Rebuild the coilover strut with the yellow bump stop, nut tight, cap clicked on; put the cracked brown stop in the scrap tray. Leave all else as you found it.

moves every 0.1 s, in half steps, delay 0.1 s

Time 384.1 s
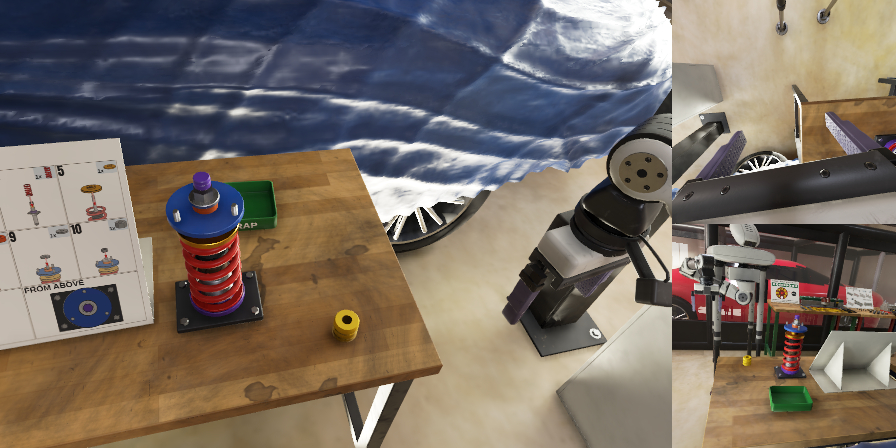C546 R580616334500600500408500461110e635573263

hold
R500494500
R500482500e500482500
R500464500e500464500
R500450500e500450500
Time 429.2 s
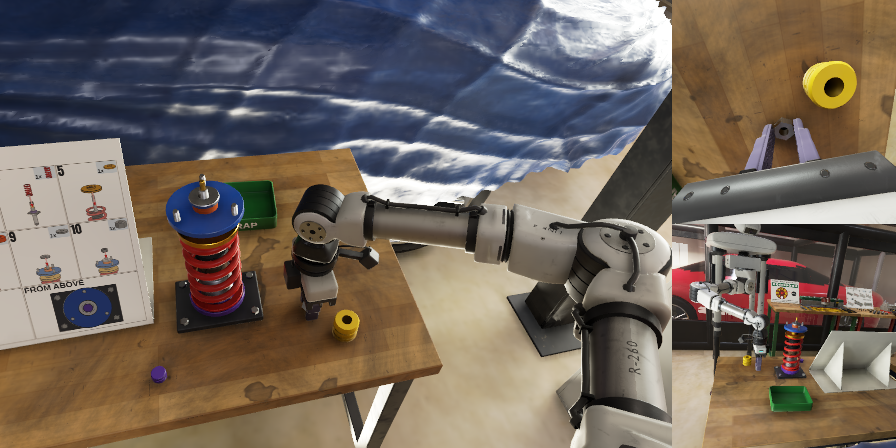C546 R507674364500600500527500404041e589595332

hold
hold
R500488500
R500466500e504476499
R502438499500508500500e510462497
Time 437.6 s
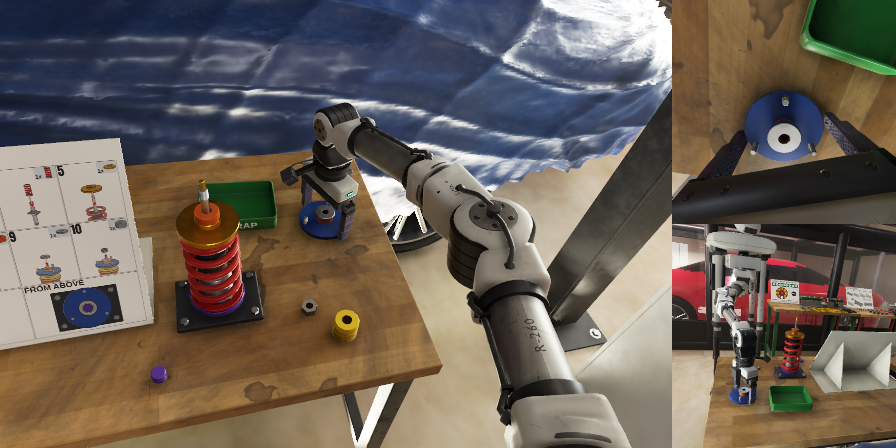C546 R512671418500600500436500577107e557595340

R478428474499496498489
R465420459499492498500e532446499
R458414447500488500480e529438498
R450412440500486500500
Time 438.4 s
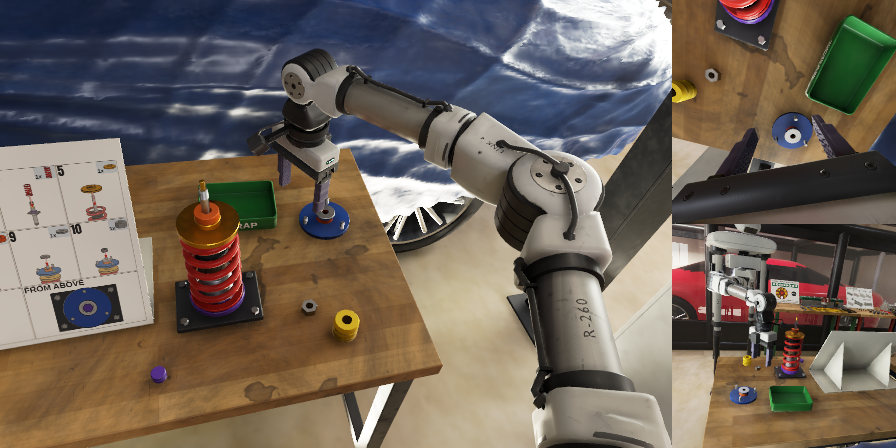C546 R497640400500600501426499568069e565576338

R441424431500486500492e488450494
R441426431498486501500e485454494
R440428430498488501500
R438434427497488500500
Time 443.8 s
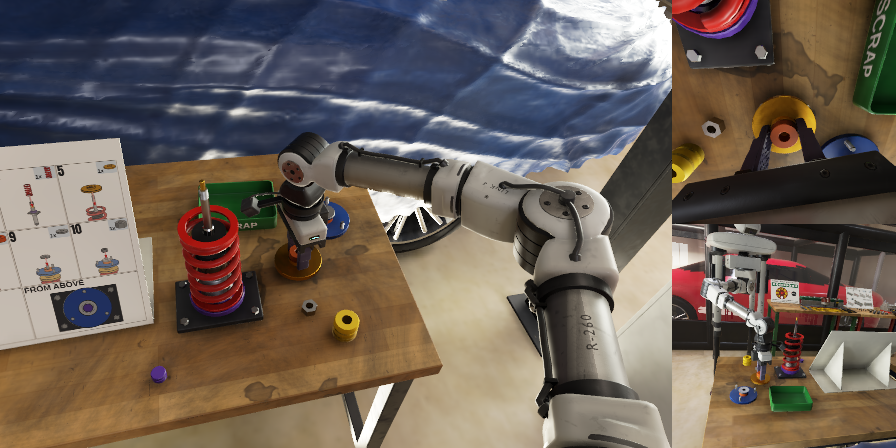C546 R500670389500600500458500591034e572589338

hold
hold
R500500500498500501522
hold
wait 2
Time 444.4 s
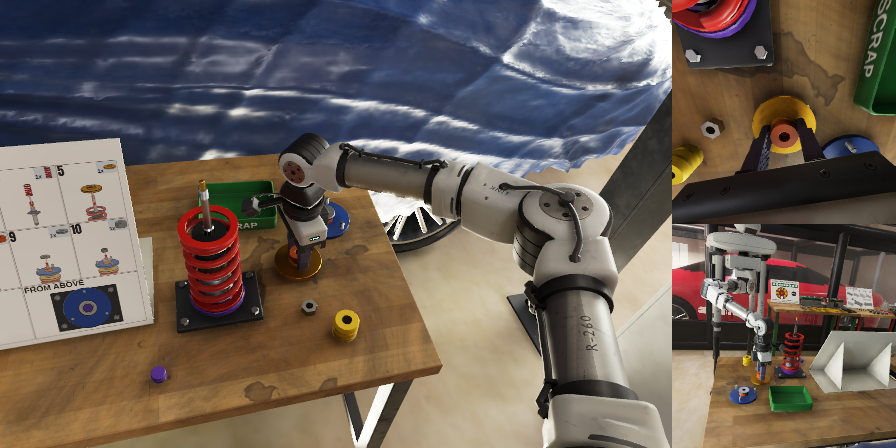C546 R500670389500600500458500591044e572589338

hold
hold
R500496500
R500478500
R499454498500500500507
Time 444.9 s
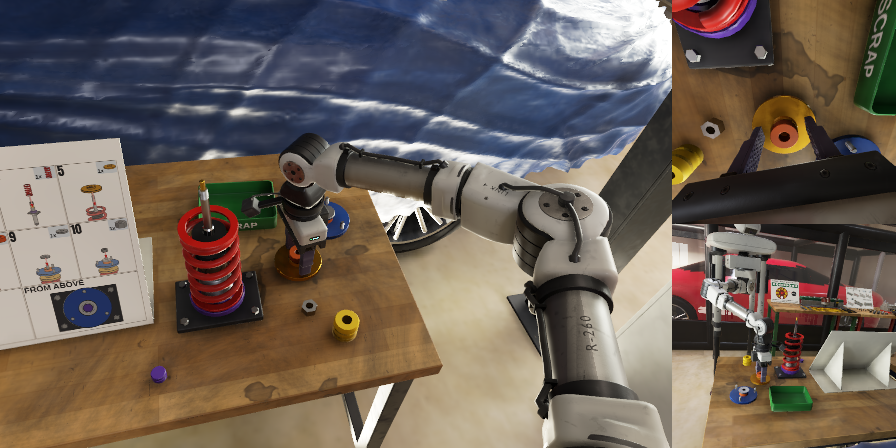C546 R500670389500600500458500591056e572588338

R492428493498500504500e512464496
R483410488496502511521e514458495
R473394480492504519500e523458490
R467392472489504526516e527472490
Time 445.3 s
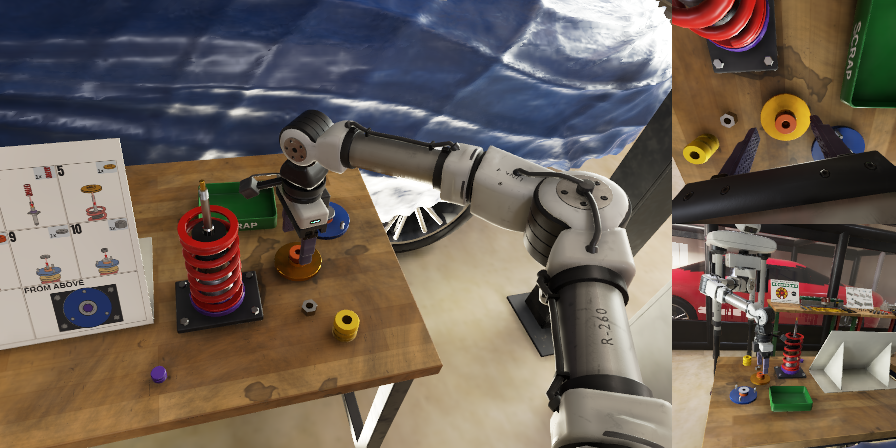C546 R498655387495600498459500591077e575581337

R461384472489504528500e527476490
R458390467487504530519e523484490
R450394463487504532500e517484492
R443400457485504534500
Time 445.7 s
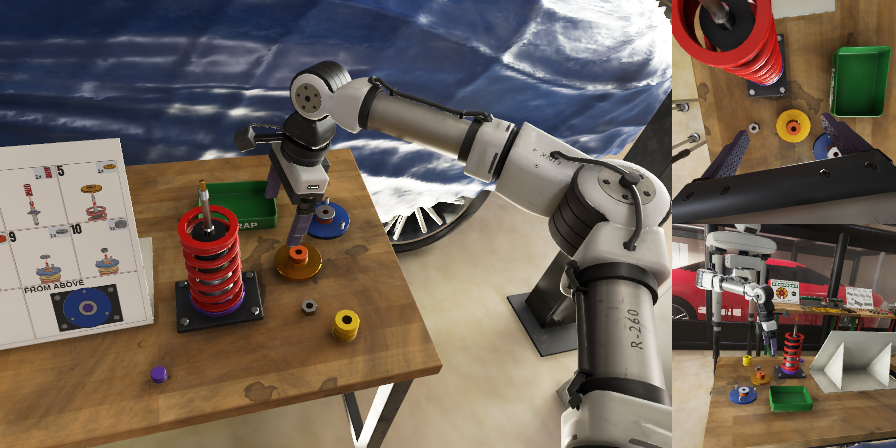C546 R490633381476597491462499592110e580576335

R437412449487504530500
R435430446489504526500
R441458451492502519500
R455478463495502514500e498504501
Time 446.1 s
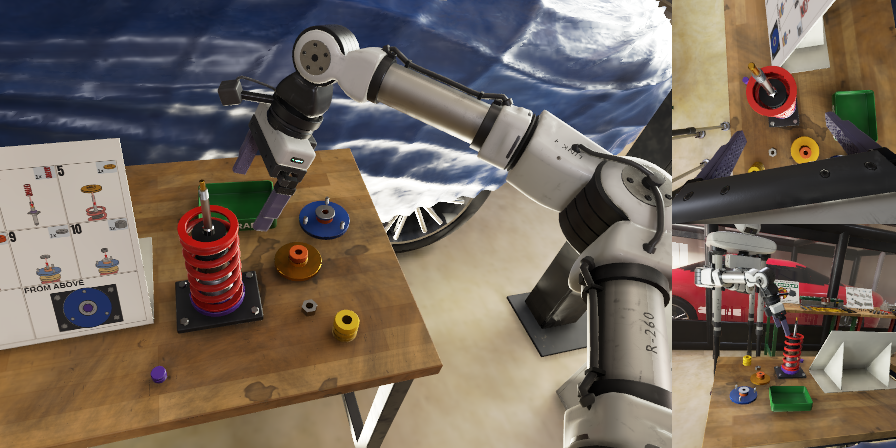C546 R478616371457589484464500593110e581577335

R476492481498502507500e500500500
Re500498500
R500502500498500501500
hold
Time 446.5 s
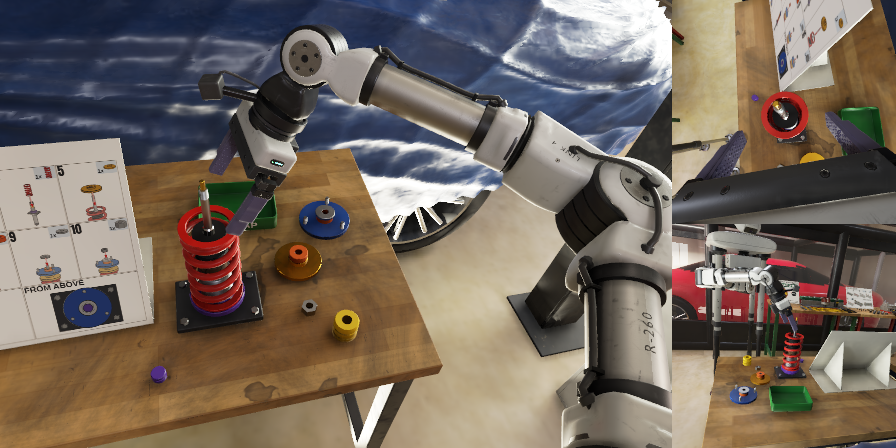C546 R473615367453587483465500594110e581577335

hold
hold
R493512498500500500489
R486528495
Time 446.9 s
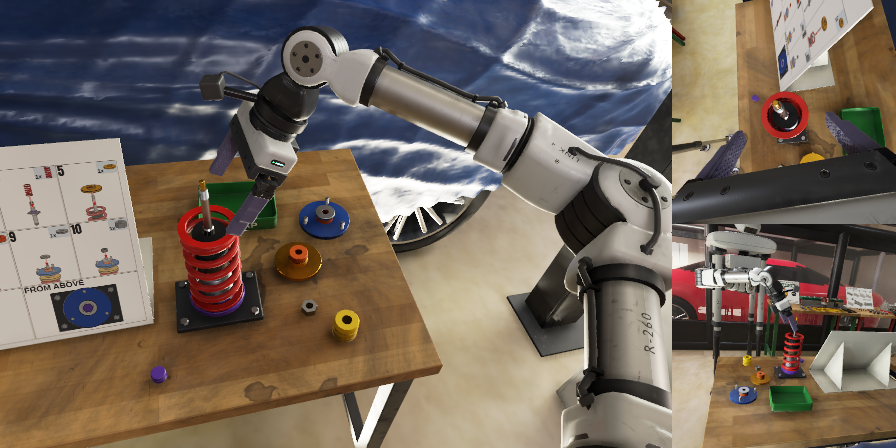C546 R473615367453587483465500594110e580577335

R477544492
R474548492
R477542492e485514506
R482532493e488506504
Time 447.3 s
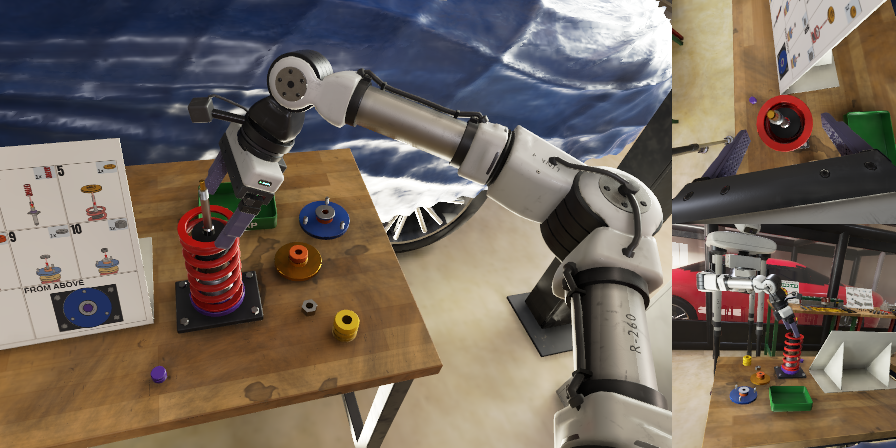C546 R468624365453587482465500594099e578581336

R488524494
R489520496
hold
hold
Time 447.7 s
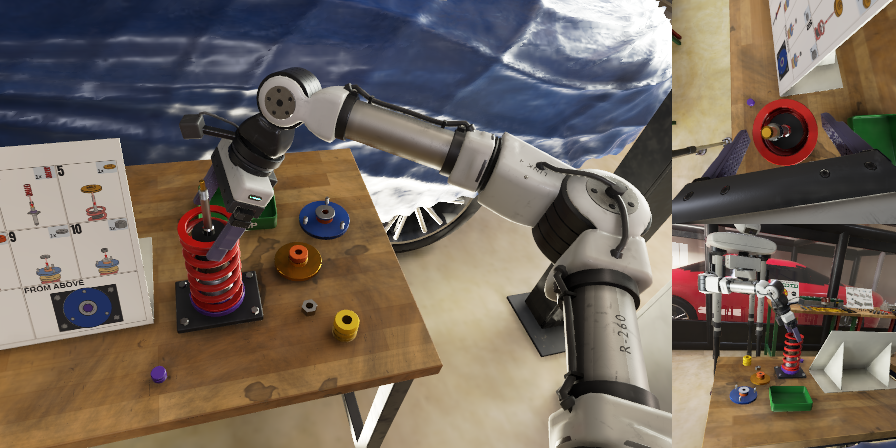C546 R466628365453587483465500594099e576582336

hold
R500500500500498500470
hold
R500500500500500500500
hold
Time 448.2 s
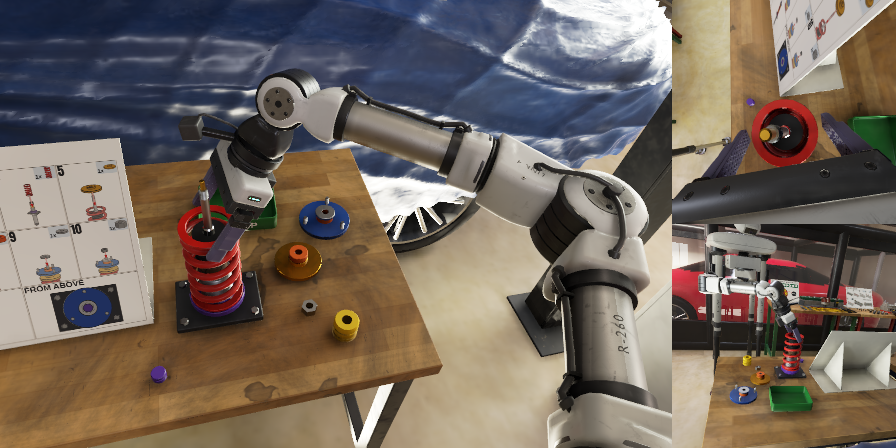C546 R466628365453587482465500594098e576583337

hold
hold
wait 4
R500486500
R500470500
